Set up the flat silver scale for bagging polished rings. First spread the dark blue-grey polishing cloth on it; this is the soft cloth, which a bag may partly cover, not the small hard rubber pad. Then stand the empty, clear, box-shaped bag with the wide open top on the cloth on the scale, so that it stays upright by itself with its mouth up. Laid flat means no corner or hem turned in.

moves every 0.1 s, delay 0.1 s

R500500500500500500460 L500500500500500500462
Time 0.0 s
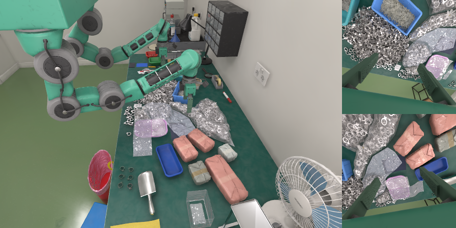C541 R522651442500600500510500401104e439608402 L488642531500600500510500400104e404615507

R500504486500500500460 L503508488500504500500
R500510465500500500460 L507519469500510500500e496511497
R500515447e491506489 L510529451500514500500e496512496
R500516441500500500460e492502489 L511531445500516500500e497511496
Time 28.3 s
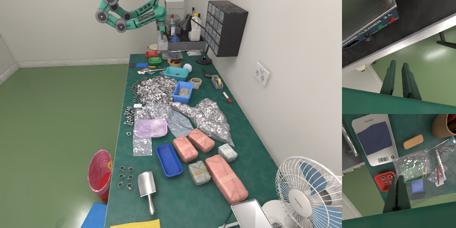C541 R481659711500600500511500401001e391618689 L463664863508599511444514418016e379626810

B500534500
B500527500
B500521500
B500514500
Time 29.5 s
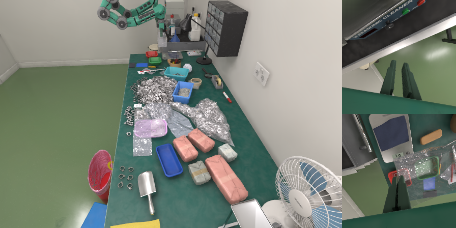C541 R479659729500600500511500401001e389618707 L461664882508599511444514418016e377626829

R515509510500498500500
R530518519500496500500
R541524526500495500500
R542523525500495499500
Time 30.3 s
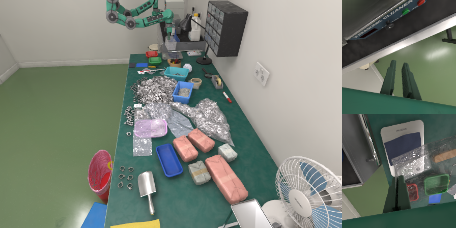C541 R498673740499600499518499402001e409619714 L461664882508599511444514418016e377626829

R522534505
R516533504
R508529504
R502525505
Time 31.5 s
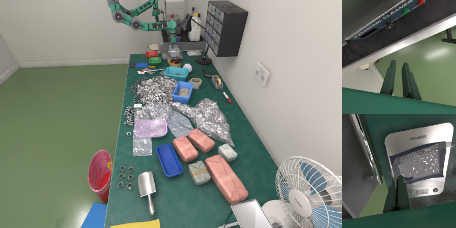C541 R507697747500600499518499402001e418622718 L461664882508599511444514418016e377626829

hold
hold
hold
R500500500500500500524
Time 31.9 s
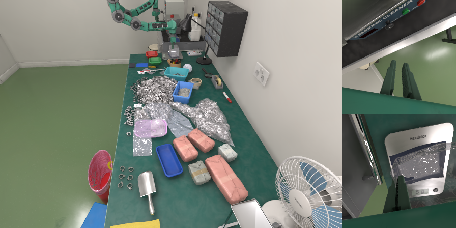C541 R507697747500600500518500402001e418622718 L461664882508599511444514418016e377626829

hold
hold
hold
hold
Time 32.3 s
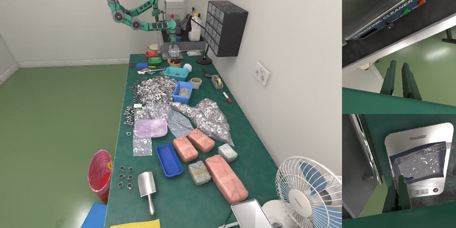C541 R507697747500600500518500402005e418622718 L461664882508599511444514418016e377626829

hold
hold
hold
hold
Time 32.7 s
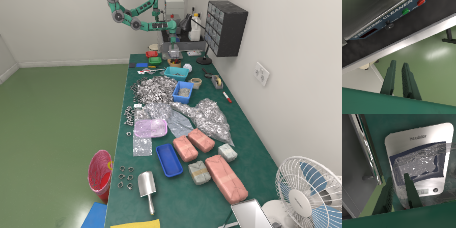C541 R507697747500600500518500402025e418622718 L461664882508599511444514418016e377626829

hold
R500484500
R500468500e498491499 Le500501500
R501457500
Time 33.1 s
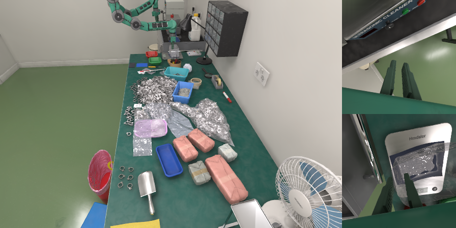C541 R507694747500600500518500402025e418622718 L461664882508599511444514418016e377626829

R498458499
R492458498
R484457495
R472460490
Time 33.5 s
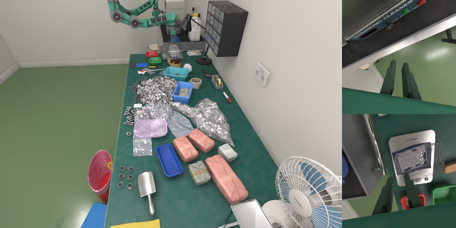C541 R505677747501600500518500402025e416618717 L461664882508599511444514418016e377626829

R463463487
R457466485
R459468486
R473478490
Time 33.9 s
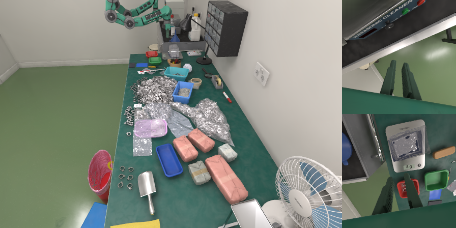C541 R491662742501600500518500402025e405618713 L461664882508599511444514418016e377626829

Re490494496
R498499499
hold
hold
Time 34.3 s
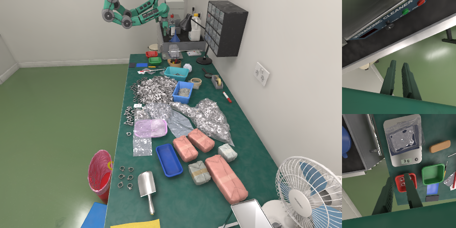C541 R487659740501600500518500402025e399617712 L461664882508599511444514418016e377626829

hold
hold
hold
hold
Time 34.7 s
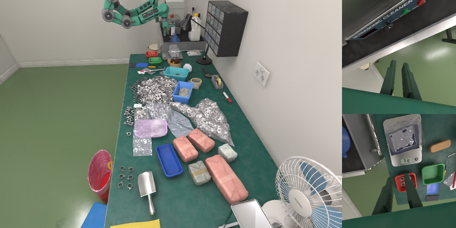C541 R487659740500600500518500402025e399617712 L461664882508599511444514418016e377626829

hold
hold
hold
hold
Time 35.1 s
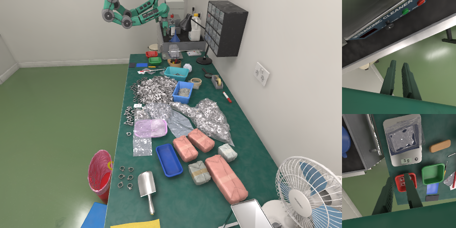C541 R486659740500600500518500402025e399617712 L461664882508599511444514418016e377626829

done
